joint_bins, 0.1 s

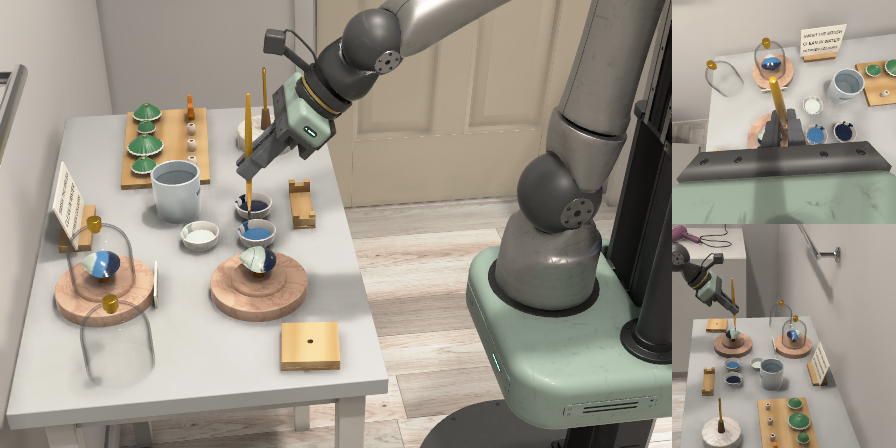R joints -7 -15 1 130 -19 23 25, 475 33 170, 69 -3 -72, -4 -100 0, 8. Torso joints 320. Camera 514 1023 777, -12 -81 -58, -99 14 1

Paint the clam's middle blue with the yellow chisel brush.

128 128 128 128 128 128 128 0 128
